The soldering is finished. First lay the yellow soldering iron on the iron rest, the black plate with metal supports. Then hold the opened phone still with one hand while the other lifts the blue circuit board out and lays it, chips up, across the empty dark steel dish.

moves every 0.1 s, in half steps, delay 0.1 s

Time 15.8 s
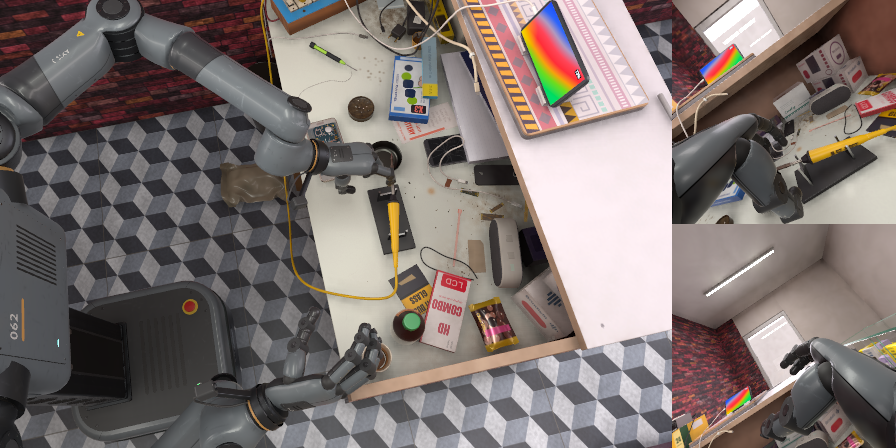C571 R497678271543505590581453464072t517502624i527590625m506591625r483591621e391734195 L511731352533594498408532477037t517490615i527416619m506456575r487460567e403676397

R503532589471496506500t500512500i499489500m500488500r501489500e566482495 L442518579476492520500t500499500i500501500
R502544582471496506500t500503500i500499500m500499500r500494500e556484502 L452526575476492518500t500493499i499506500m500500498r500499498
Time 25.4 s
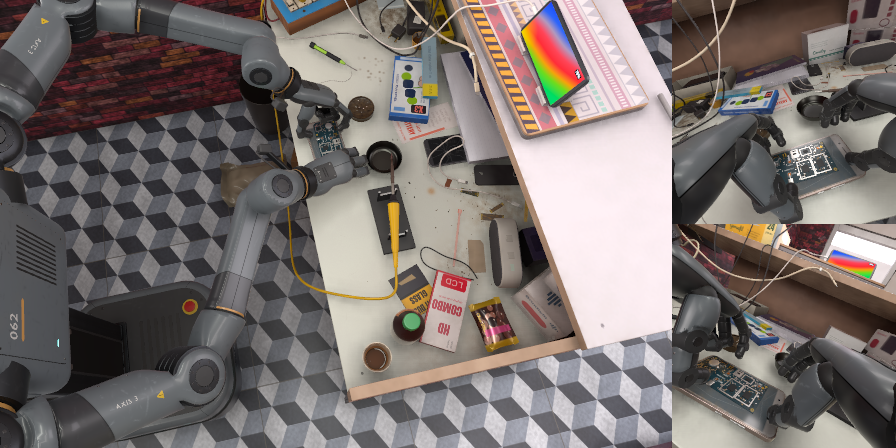C571 R499748365521591537590468528044t517516624i526577625m506577625r485577621e436713255 L490748389509592463407494463034t517489612i527419613m506456575r487460567e379676407

Rt500497500 L500508500
L499514502500502500500
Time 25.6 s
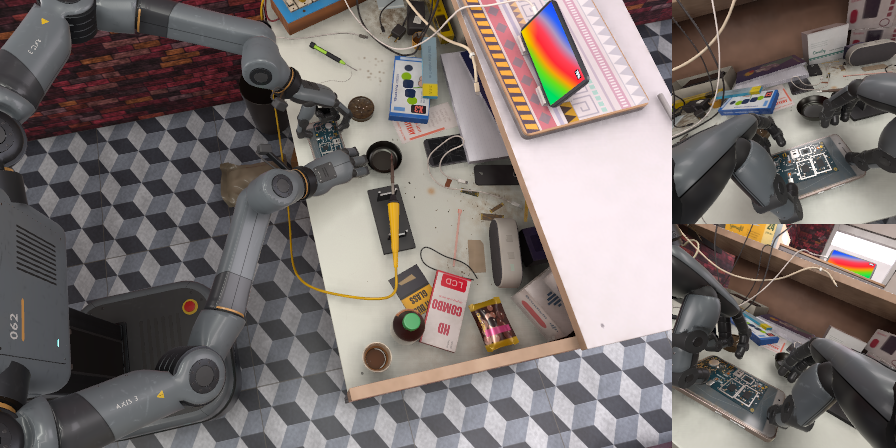C571 R499748365521591537590468528044t517516624i526577625m506577625r485577621e436713255 L490748389509592463407494463034t517489612i527419613m506456575r487460567e379676407

L499518502
L502518501
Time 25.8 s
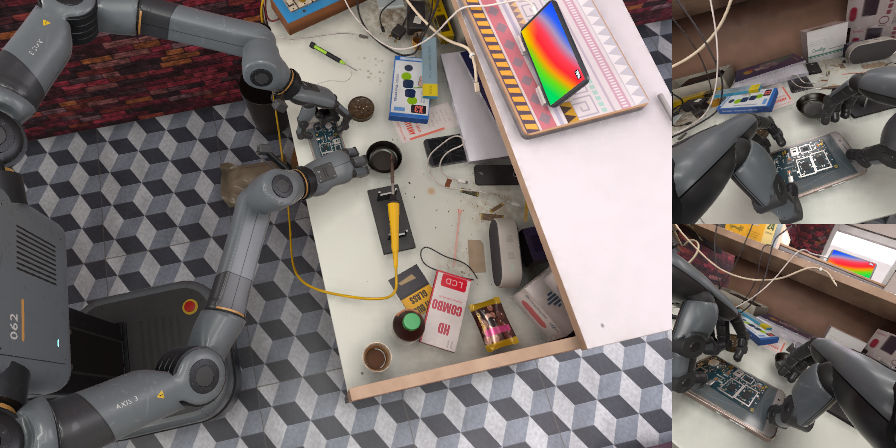C571 R499748365521591537590468528044t517516623i526577625m506577625r485577621e436713255 L490750390509592463407494463034t517489612i527419613m506456575r487460567e379677407

L500520500
L500518500
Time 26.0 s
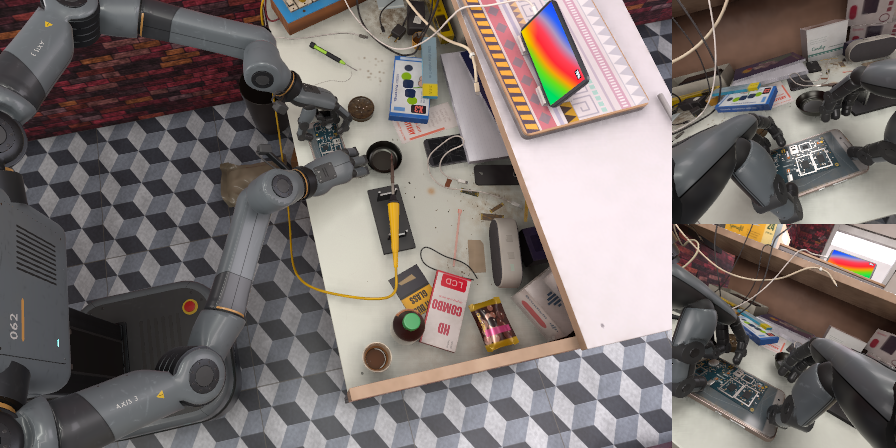C571 R499748365521591537590468528044t517516623i526577625m506577625r485577621e436713255 L490752389509592463407494464034t517489612i527419613m506456575r487460567e380678407

R500504500 L500514500
L498516499
